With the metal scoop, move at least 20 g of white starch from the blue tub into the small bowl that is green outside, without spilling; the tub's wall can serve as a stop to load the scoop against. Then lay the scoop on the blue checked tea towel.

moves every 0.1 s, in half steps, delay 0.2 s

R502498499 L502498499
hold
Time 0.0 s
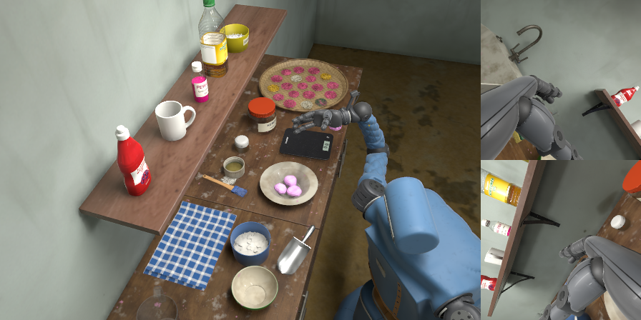C546 R548750529436486424424529559096t517487622i529606624m506607625r482607621e630820562 L535764344454487588589501546096t517513622i529394624m506393625r482393621e591846329

Rr501490501
R504496499r504458495
Rr505437468
Rr503450449
Rr501478455
hold
Rr500500492
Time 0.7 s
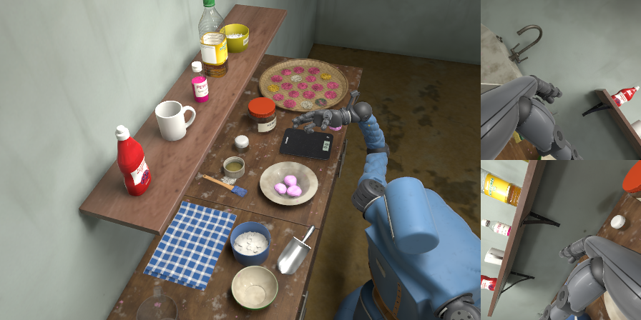C546 R548750528436486424424529559096t517487622i529606624m506607625r487540581e630820562 L535764344454487588589501546096t517513622i529394624m506393625r482393621e591846329

hold
R504496501 L504494499
R504490501e504490501 L506488500e507492496
R506482500e509480502 L506480500e515484493
R506474500e512472505 L506474500e519478494
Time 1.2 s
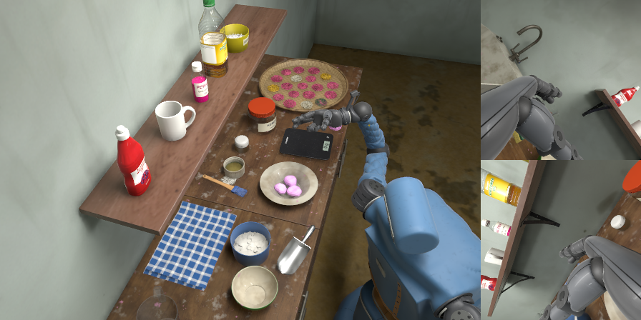C546 R548750529436486424424529559096t517487622i529606624m506607625r487540567e631819562 L535763344454487588589501546096t517513622i529394624m506393625r482393621e592846328

R504468501e512464507 L504468501e520470496
R504462501501500502500e512458507 L502462501501500502500e520462498
R504456501e511452509 L504454501e518456499
R504450499e510444512 L504450501e516450497
R502446499e508440512 L504446499e514446498
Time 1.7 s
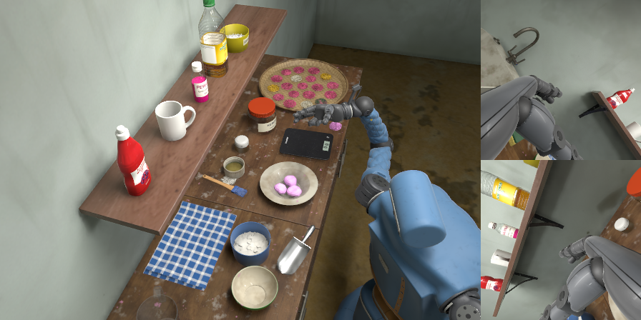C546 R549741529436485424424528559096t517487622i529606624m506607625r487540567e634809564 L536754344454487588589502546096t517513622i529394624m506393625r482393621e597836327

R502450499e508444512 L501452498e515450500
R504456501e509450510 L502458499e515454502
R504460499e511452507 L502460499e514456504
R502458499e509452508 L504458501e514456504
R502460499e509452508 L504460499e514458504
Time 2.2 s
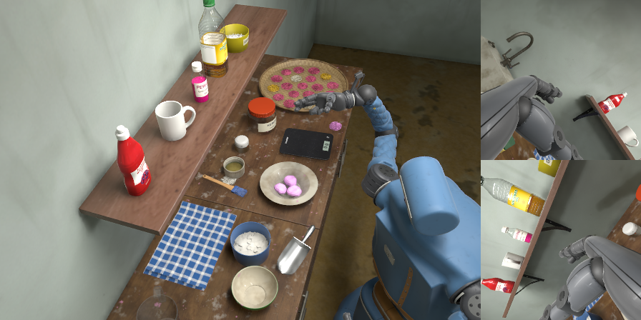C546 R550728529436485424424528559096t517487622i529606624m506607625r487540567e637795567 L536742344454487588589502546096t517513622i529394624m506393625r482393621e601822327

R504458499e509452508 L502458499e512456505
R504458499e509452508 L502458499e512456505
R502456499e507450508 L502458499e511454503
R502458499e507452508 L504458499e511456503
R504460499e508454506 L504460499e511456503
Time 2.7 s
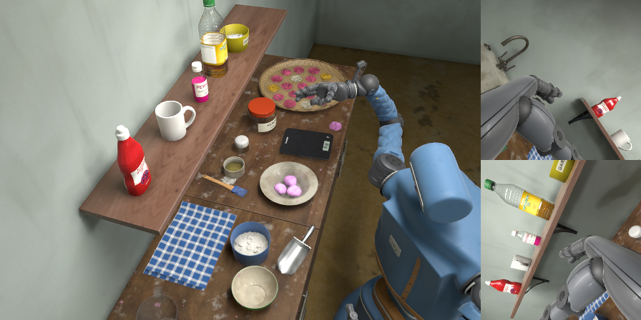C546 R550716529436485424424528559096t517487622i529606624m506607625r487540567e639781569 L536729344454486588589502546096t517513622i529394624m506393625r482393621e604810327

R504460499e508454506 L502460499e511458503
R502460499e506452506 L502460499e509456503
R502460499e506452506 L502460499e509456503
R502460499e506452506 L502460499e509456503
R502456499e504450507 L504456499e509454503
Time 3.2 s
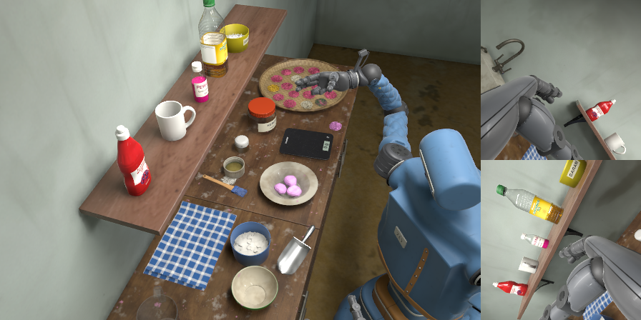C546 R549707529436485424424528559096t517487622i529606624m506607625r487540567e641769571 L536720344454486588589502546096t517513622i529394624m506393625r482393621e607798328

R504456499e506450506 L504458499e509454503
R504454499e506448506 L502458499e509454502
R502458499e504450507 L502458499e507454502
R502460499e506452505 L502460499e507456504
R502458499e506450505 L502458499e507456504
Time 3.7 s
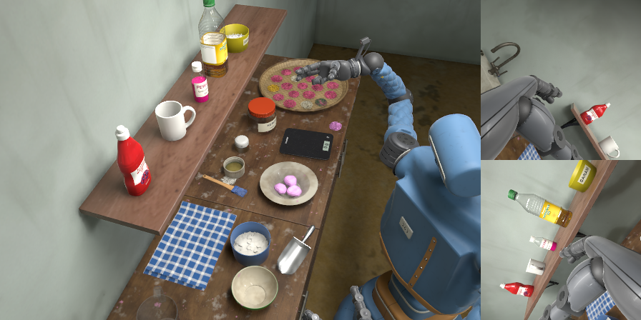C546 R549695529436485424424528559096t517487622i529606624m506607625r487540567e643755572 L536709344454487588589502546096t517513622i529394624m506393625r482393621e610786329

R502456499e504450505 L504456499e507454502
R502456499e504450505 L504456499e506454500
R504460499e506454505 L501462498e507458502
R504458499e504452505 L501460498e507456502
R502458499e506450505 L502458499e507456502
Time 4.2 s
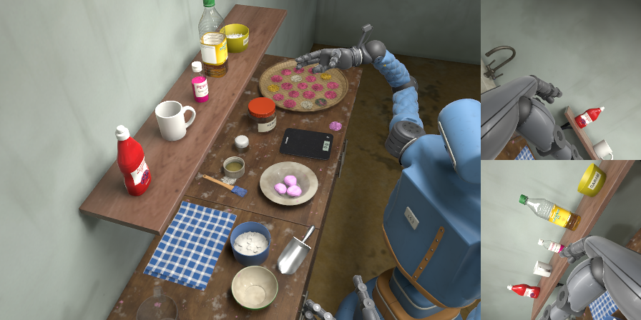C546 R549684529436485424424528559096t517487622i529606624m506607625r487540567e645742573 L536698344454486588589502546096t517513622i529394624m506393625r482393621e612774329

R502458499e506450505 L502458499e506456500
R502458499e505452503 L502460499e506456500
R502456499e503450503 L504460499e506456500
R502458499e505450503 L504458499e504456501
R504460499499500498500e505452503 L502460499499500498500e504456501
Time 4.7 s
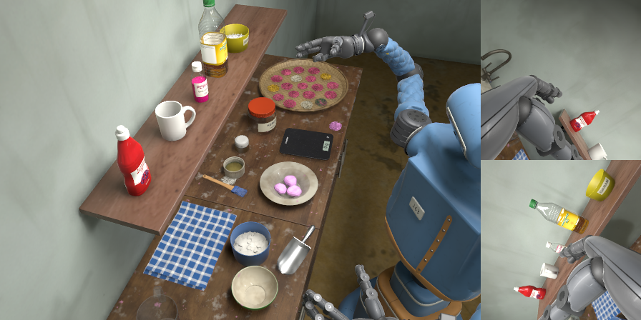C546 R549673529436485424424528559096t517487622i529606624m506607625r487540567e646729574 L535687344454487588588502547096t517513622i529394624m506393625r482393621e614762330

R504462499e507452502 L502462499e506458500
R502466499e511454501 L502466499e509464502
R502474499e512462498 L504474499e509472502
R504480499e508472500 L504482499e506480500
R504488499e506482498 L502490499e504490499
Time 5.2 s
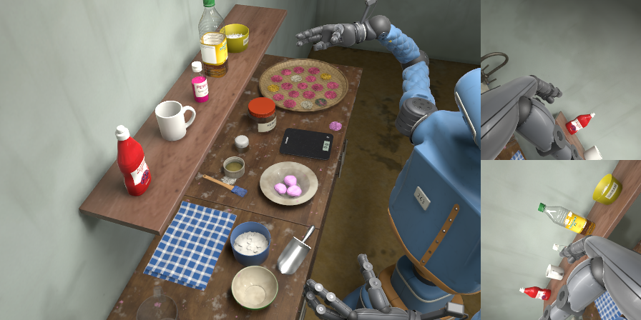C546 R548664529436485424424529558096t517487622i529606624m506607625r487540567e649717575 L535678344454487588589501546096t517513622i529394624m506393625r482393621e616751330

Le501496498
hold
hold
hold
R504496499
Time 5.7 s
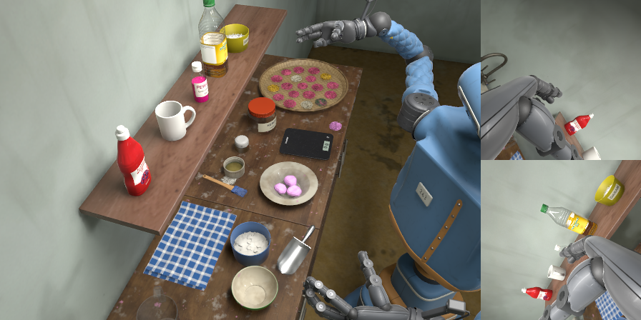C546 R548663529436486424424529558096t517487622i529606624m506607625r487540567e650715574 L535676344454487588589501546096t517513622i529394624m506393625r482393621e617750329

hold
R500496494498498499500
R495498485491494497500
R488500474484490494500e485488505
R480504462477484492500e483482505
R475506451469480486500e473474506
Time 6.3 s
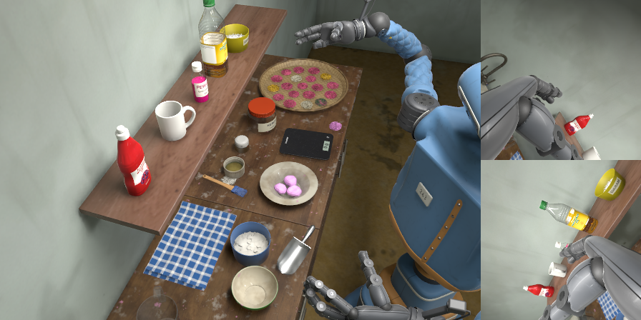C546 R547663525439482423423535553096t517487622i529606624m506607625r487540567e648714575 L535676344454487588589501547096t517513622i529394624m506393625r482393621e617750329

R470510442461478481500e465474509
R466516435453474477500e456472507
R463524432445472469500e447474505
R462530428438472462500e443474505 L504496499
R459538427434474455500e439476504
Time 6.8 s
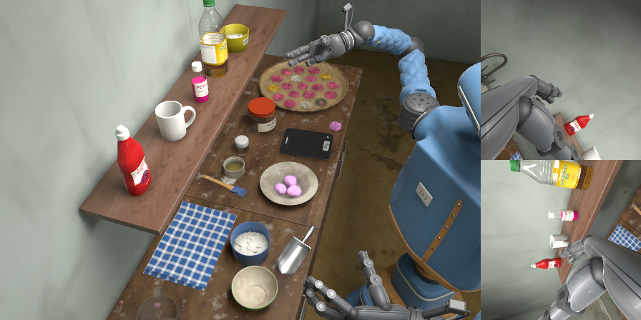C546 R537666509451461422425565515096t517487622i529606623m506607625r487540567e638707577 L535676344454487588588501547096t517513622i529394624m506393625r482393621e617750329

R459546427429474446500e432482502
R460558429425474437500e426488497
R458568431420478430500e426494497
R459578435419482424500
R465588440419484418500
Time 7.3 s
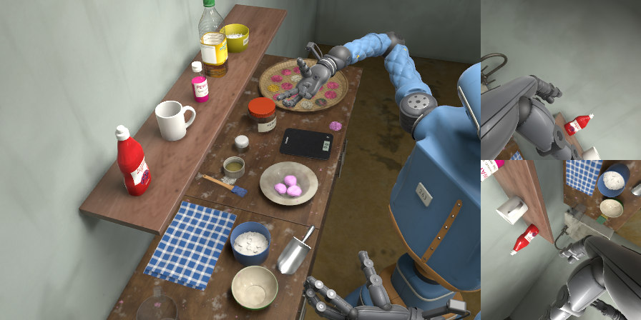C546 R524681490439442445472580447096t517487622i529606623m506607625r487540567e619702577 L535676344454487588588501547096t517513622i529394624m506393625r482393621e617750329

R469600447420488414500
R475606451421494413500e430524484
R482612455425498412500e436526482
R490618459427500411500e445534483
R497618463430504415500
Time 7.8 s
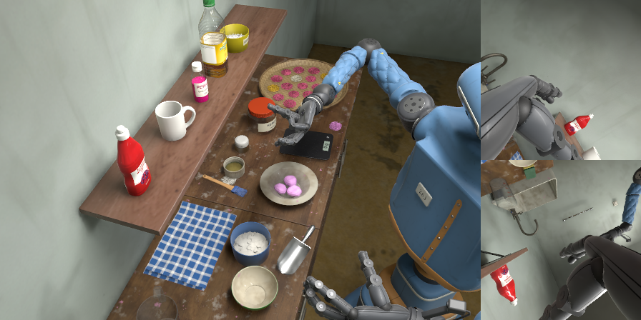C546 R514710477406477474522518404096t517487622i529606623m506607625r487540567e601708573 L535676344454487588588501547096t517513622i529394624m506393625r482393621e617750329

R505618469435510417500
R511612476441512422500
R519606480447514428500
R522598483453516435500
R525588486460516443500
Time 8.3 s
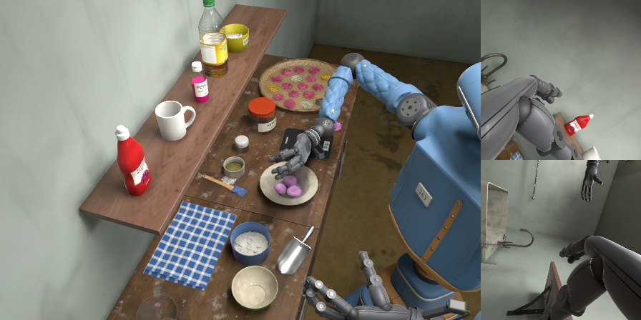C546 R515745469410537479499449414096t517487622i529606623m506607625r487540567e590720569 L535676344454487588589501547096t517513622i529394624m506393625r482393621e617750329

R526574490467516452500
R524560491471514461500
R521546494478512469500
R516532497485508479500
R512518498492504488500
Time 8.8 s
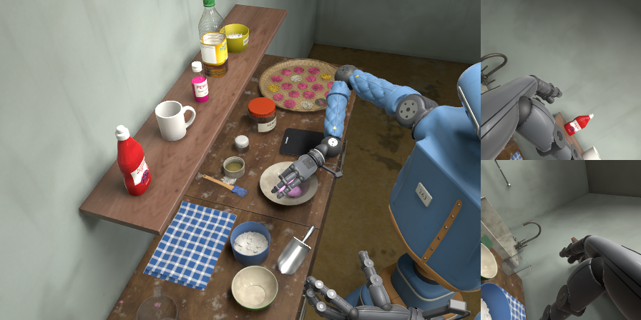C546 R522766466429565474462433436096t517487622i529606623m506607625r487540567e587728566 L535676344454487588589501547096t517513622i529394624m506393625r482393621e617750329

hold
R502498499
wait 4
R504496501
R504494501
hold
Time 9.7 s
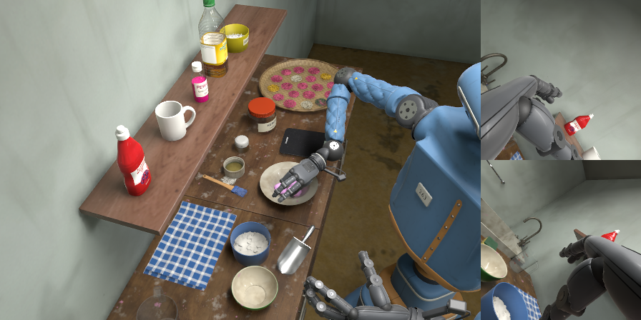C546 R523768465432568473457433439096t517487622i529606623m506607625r487540567e587729566 L535676344454487588589501547096t517513622i529394624m506393625r482393621e617750329

hold
hold
R508506498494506495500t500505501i500496501m500495500
R511514497489514491500t500510502i499490501m500489500
R517526495483526484500t500514502i499488501m500488500
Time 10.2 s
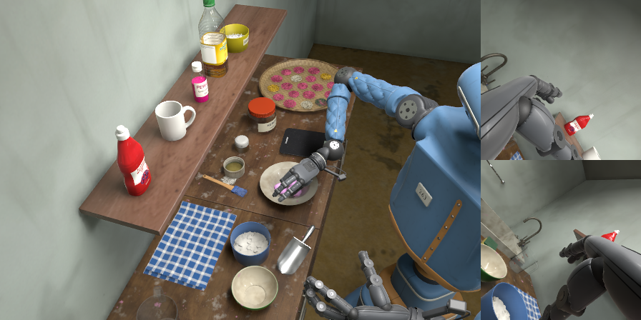C546 R523769465433569473455433441096t517488622i529605624m506606625r487540567e586730566 L535676344454487588589501547096t517513622i529394624m506393625r482393621e617750329

R521534494475534480500t500511501i499488500m500488500
R521538494473536479500t500507500i499489500m500488500
R521536494472536477500i499489500m500488500
R523534493472536477500t500504498i499489500m500488500
R523534493472538477500t500509500i500496500m500495500
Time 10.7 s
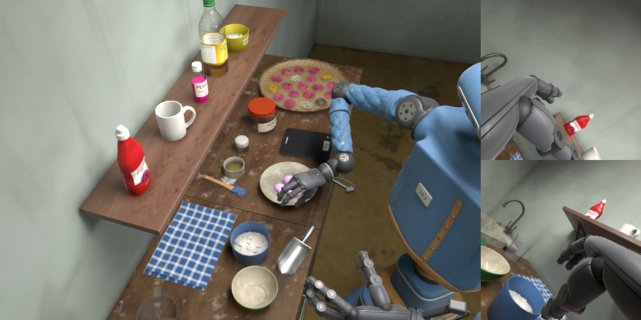C546 R529779464439576476427435478064t517503624i527583625m506584625r487540567e584744559 L535676344454487588589501547096t517513622i529394624m506393625r482393621e617750329

R524536495472538477500t500511500i500495500m500495500
R524538495472536477500t500503500
R521538494474536477500t501514499i499490499m500490498r500501498
R521538494474538477500t500502500i500499500m500499500r500501500
R524542495473538479500t500504500i500499500m500499500
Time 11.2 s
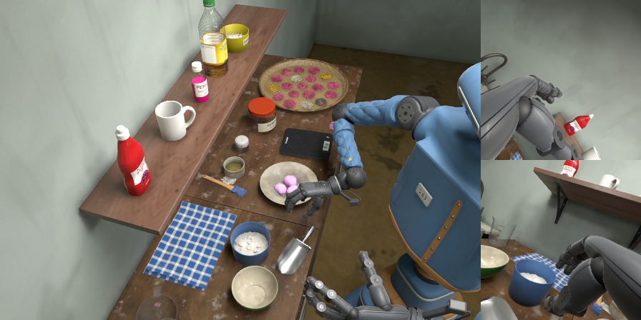C546 R534789462448582475415451517044t517514624i526575625m506575624r487540566e586762549 L535676344454487588589501547096t517513622i529394624m506393625r482393621e617750329

R525548494473536479500t499498500i500504500m500504501r500500501
R525556494475534478500
R524560495478530482500
R518554497486518489500
R510540499
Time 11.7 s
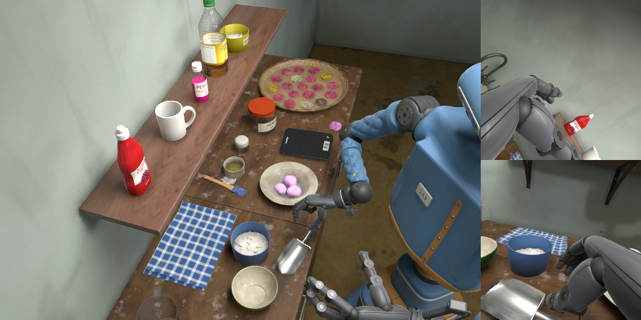C546 R541806460456585470420479556044t517517624i526577625m506577625r487541567e594776538 L535676344454487588589501547096t517513622i529394624m506393625r482393621e617750329

R506520500
hold
R502498499
hold
hold
hold
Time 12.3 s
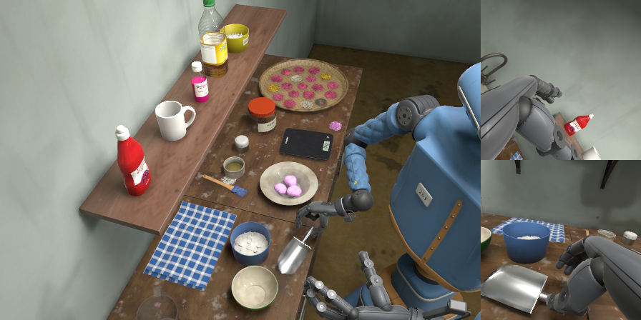C546 R542810460456585470421479557044t517517624i526577624m506577625r487541567e596778537 L535676343454487588589501547096t517513622i529394624m506393625r482393621e617750329

R501510504
R503524503
R503534503
R503536503e502502499
R503536503
R502532501
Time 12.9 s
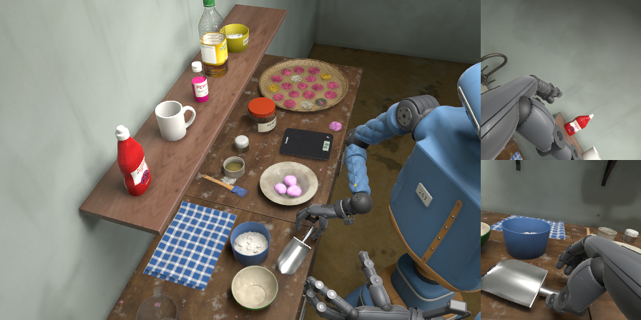C546 R542816460456585470421479557044t517517624i526577624m506577625r487541567e598778537 L535676344454487588589501547096t517513622i529394624m506393625r482393621e617750329

R502524499
R502518501
R502510501
hold
Rr500499500
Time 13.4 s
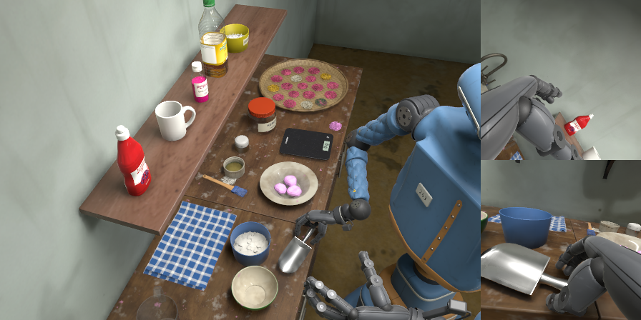C546 R542823460456585470421479557043t517517623i526577624m506577625r487541566e599779537 L535676344454487588589501547096t517513622i529394624m506393625r482393621e617750329

hold
Rt499503500i500498500m500497500
R502500499t499508500i499492500m500491500
R502498499502500499500t499511500i499488500m500488500
Rt499511500i499488500m500488500
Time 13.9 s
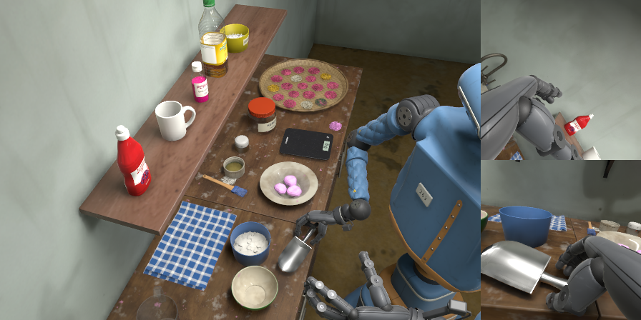C546 R542824460456585470420480557037t517520623i526574625m506573625r487540566e599779537 L535676343454487588589501547096t517513622i529394624m506393625r482393621e617750329

Rt500510500i499488500m500488500
Rt500508500i500495500m500494500
Rt500496500i500495500m500496500
Rt502513495i499493497m500494496r500501499
Rt504528488i499486494m500487493r500500497
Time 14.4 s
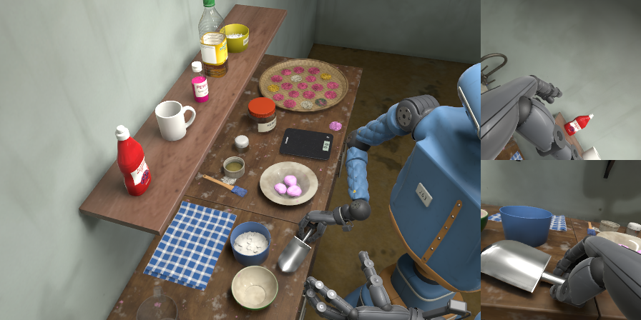C546 R542823460457585470420479557013t516531624i525561625m506560625r487540566e599779536 L535676344454487588589501546096t517513622i529394624m506393625r482393621e617750329

Rt505537482i499483492m500485491
Rt505537481i499482492m500485491r500500497
R500494500t506538481i498481492m500483491r500500497
R500486500
R502474499t506536482m500484491r500500497
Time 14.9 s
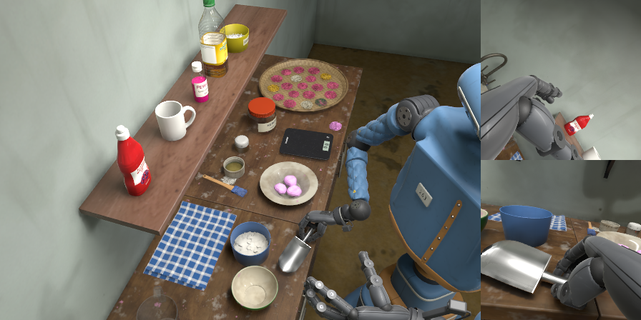C546 R542823460457585470420479557008t516533623i525559624m506557624r487540562e599779536 L535676344454487588589501547096t517513622i529394624m506393625r482393621e617750329

R502450501502500499500t506534484i499482493m500484492
R501424502504500499500t505532485i499483493m500486492r500501497e477488501
R500400500504500499500t505530487i499484494m500487494e468484497
R494388500503498497500t505528488i499485494r500501498e460484493
R478396503510490491500m500488494r500501499e448476493
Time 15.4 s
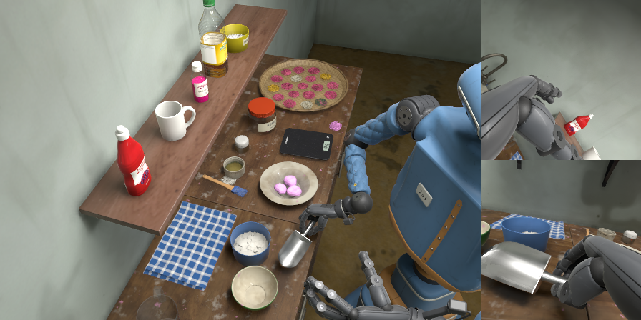C546 R542808460458586472420479556009t516533623i525559624m506558624r487541558e595777537 L535676344454487588589501547096t517513622i529394624m506393625r482393621e617750329

R459410504520480483500t504526489i499486494r500501499e436464494
R445428506525474480500t504526490i499486495m500489495r500501499e431454494
R440444508530472481500t504525490e433450493
R437452506532470482500
R437452506532470482500
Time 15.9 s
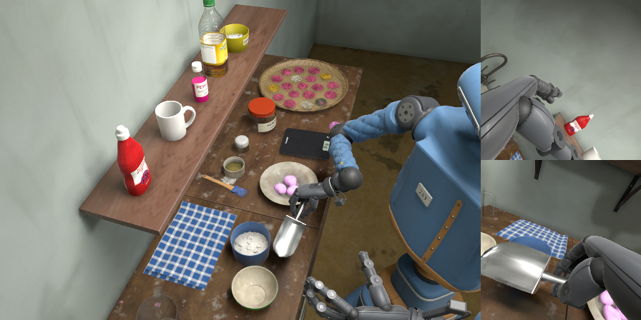C546 R531786462475596484409483537009t516533623i525559625m506558624r486543556e578767535 L535676344454487588588501547096t517513622i529394624m506393625r482393621e617750329

R437450506535472483500
R439452506536472487500
R439456504536472489500
R439458506537472491500
R439458506538472495500
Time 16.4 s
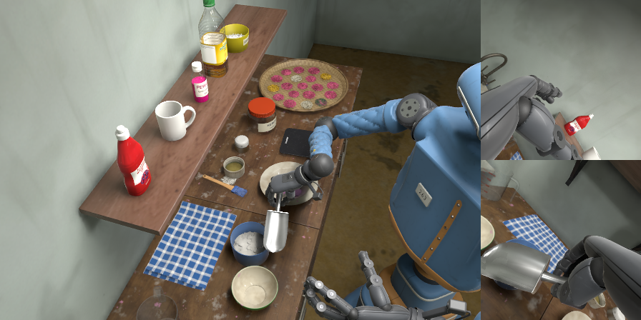C546 R512773464492598516400491503009t516533623i525560625m506558624r486543556e563754529 L535676344454487588588501547096t517513622i529394624m506393625r482393621e617750329

R439462506539472497500
R439466506540472500500
R441470505540472502500
R445478506537474505500
R451486504531476507500
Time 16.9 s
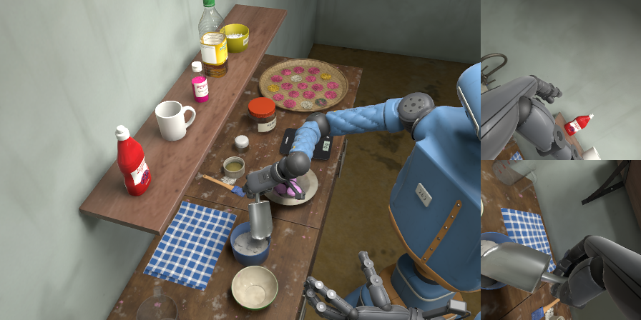C546 R496765467486588546403497477009t517533623i525560625m506558624r486543556e554743521 L535676344454487588588501547096t517513622i529394624m506393625r482393621e617750329

R466494504523482506500
R480498504514490504500
R492498502507496502500
R500498500502498501500
hold
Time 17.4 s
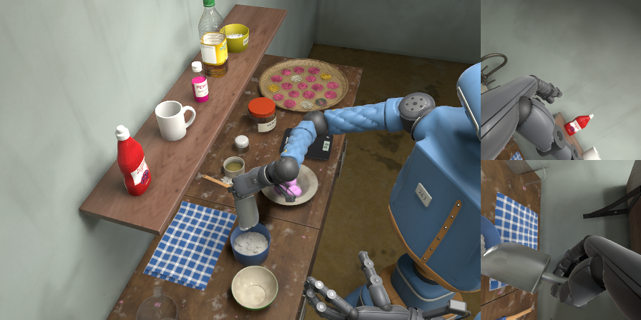C546 R486763468476577560407499464009t517533623i525560625m506558624r486543556e552739519 L535676344454487588589501547096t517513622i529394624m506393625r482393621e617750329

hold
R500508500502504499500
R496524501504510501500e496502480
R498542501507508502500
R500554500507504502500
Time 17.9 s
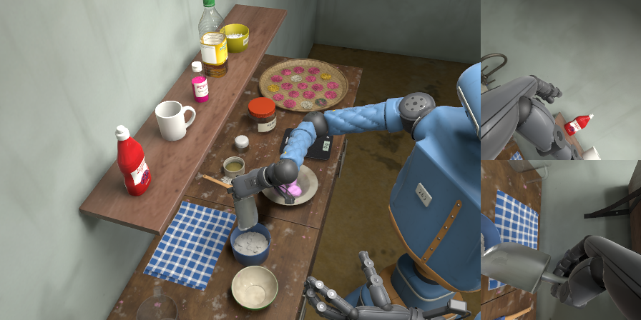C546 R486766468478575562406500467009t517533623i525560625m506558624r486543556e552740517 L535676344454487588588501547096t517513622i529394624m506393625r482393621e617750329

R504564499
R504562499502500501500
R505558494
R506552492
R508536491498500499500
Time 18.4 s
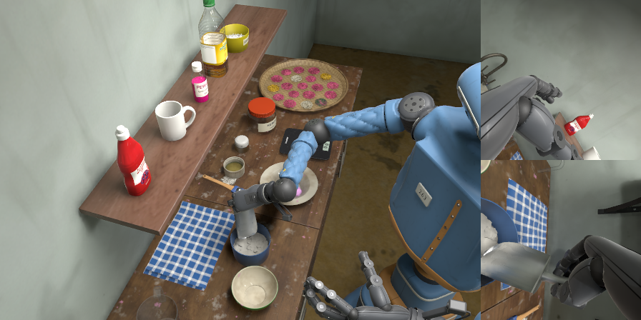C546 R486783468478572566405500468009t517533623i525560625m506558624r486543556e554747514 L535676344454487588589501547096t517513622i529394624m506393625r482393621e617750329

R505522496491500497500
R502518506476500490500
R498520515464500486500
R496522516462498486500e513502542
R499522511465500488500e510500534
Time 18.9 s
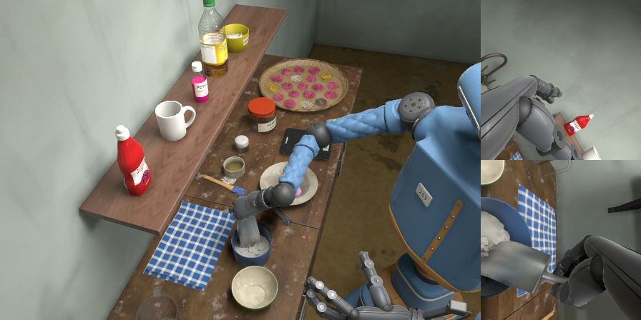C546 R486790467483583553405501468009t516533623i525560625m506558624r486543556e557750518 L535676343454487588589501547096t517513622i529394624m506393625r482393621e617750329

R502520506470500490500
R504520501474500491500
R505518496479500492500
R506516492481500491500
R505512494481500493500
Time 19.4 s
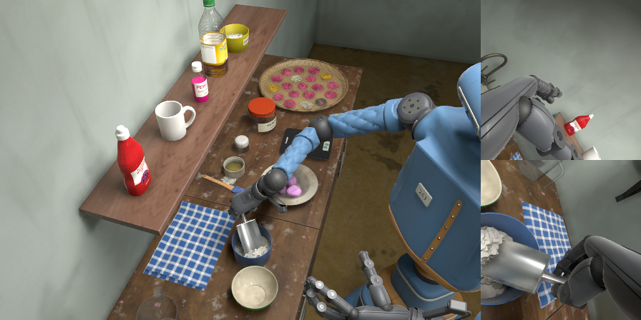C546 R486796467491595529405501468009t516533623i525559625m506558624r486543556e560751525 L535676344454487588589501547096t517513622i529394624m506393625r482393621e617750329

R505510496482500495500
R504506501483500493500
R502500501481500491500
R501498504479500492500
R500500508477500492500
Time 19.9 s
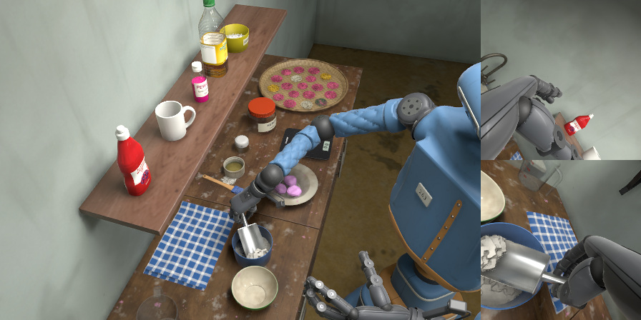C546 R487799465498599512405502468009t516533623i525560625m506558624r486543556e562752528 L535676344454487588589501546096t517513622i529394624m506393625r482393621e617750329

R499500511477500492500
R498502513474500491500
R498502513474500491500
R496500516474500491500
R495500518474500491500
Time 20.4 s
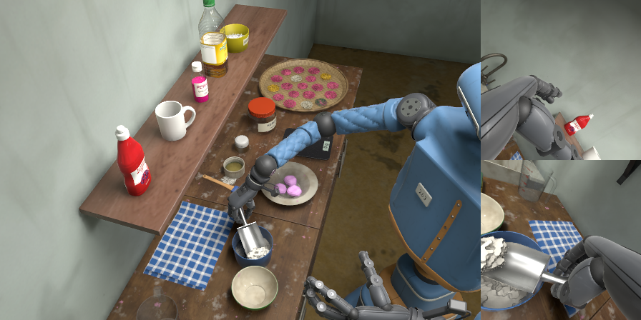C546 R486800467506599490406502467009t516533623i525560625m506558624r486543556e565752533 L535676344454487588589501547096t517513622i529394624m506393625r482393621e617750329

R494498523474500491500
R494494523472500492500
R494492523472500490500
R494492521474500491500t503524491i499485494
R496492520475500493500
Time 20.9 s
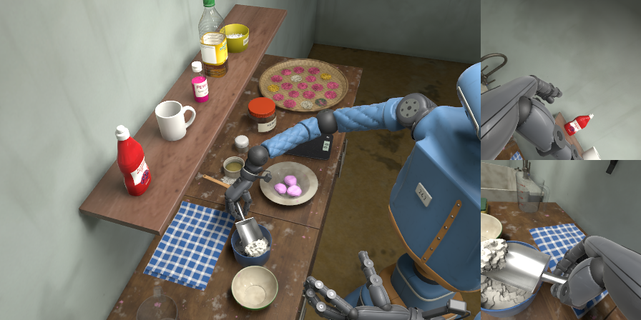C546 R484799472515593466406503466009t516533623i525560625m506558624r486543556e567753537 L535676344454487588589501547096t517513622i529394624m506393625r482393621e617750329

R496490520477500492500
R496488520481500491500
R500490513488500495500
R501494504
hold
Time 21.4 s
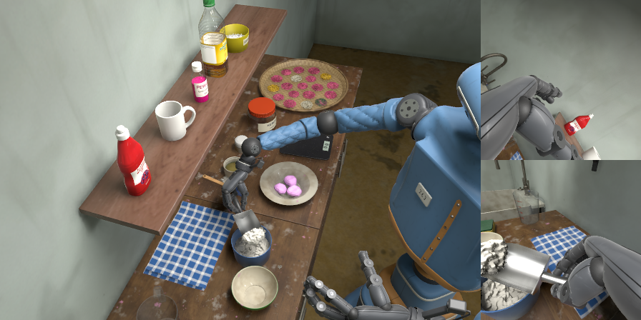C546 R483798477521584449406502466009t516533623i525559624m506558624r486543556e568754536 L535676344454487588589501547096t517513622i529394624m506393625r482393621e617750329

hold
hold
Rt504523491i499486494m500490495
hold
hold
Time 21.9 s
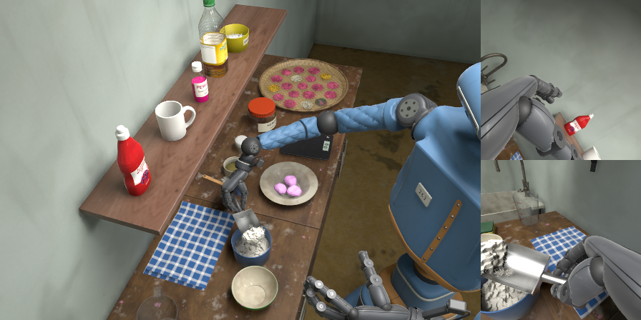C546 R483798477521584449406502466009t516533623i525559624m506558624r486543556e568754536 L535676344454487588589501547096t517513622i529394624m506393625r482393621e617750329

Rt504524490m500489494
Rt505526490i499485494
hold
hold
hold
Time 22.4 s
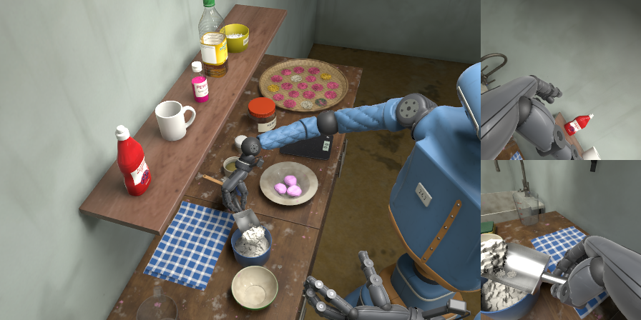C546 R483798477521584449406502466009t516533623i525559624m506558624r486543556e568754536 L535676344454487588589501547096t517513622i529394624m506393625r482393621e617750329

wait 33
R500496479499500498500
R494494458501500496500
R484494432501494498500
R471492413502490499500
R468478407511486503500
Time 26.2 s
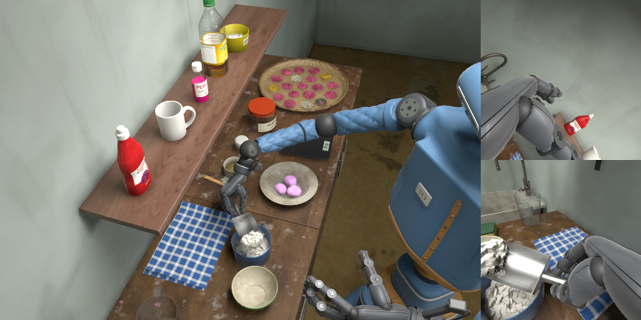C546 R480798469523584450407504464009t516533623i525559624m506558624r486543556e564754530 L535676344454487588588501547096t517513622i529394624m506393625r482393621e617750329

R468462416522484510500
R475448430531484518500
R483442443535486521500
R489440451536488523500
R494444454537488524500e480456460
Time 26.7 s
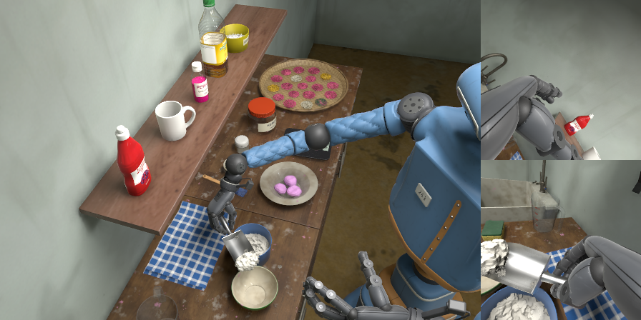C546 R472789448519594473412505452009t516533623i525559624m506557624r486543556e552745509 L535676344454487588589501547096t517513622i529394624m506393625r482393621e617750329

R502450458537490526500e482460468
R509454460537490526500
R515460460537490526500
R519462461535490527500
R525468459535490527500
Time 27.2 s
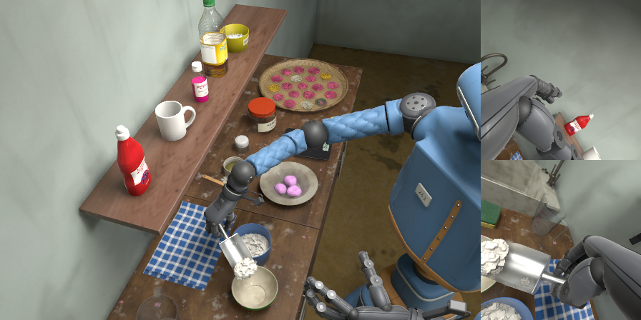C546 R471776436493599513417502444009t517533623i525559624m506557624r486543556e548735501 L535676343454487588589501547096t517513622i529394624m506393625r482393621e617750329

R527472456536492529500
R532478455534492529500
R536482454534492529500
R538488453534492529500
R540492452535492531500
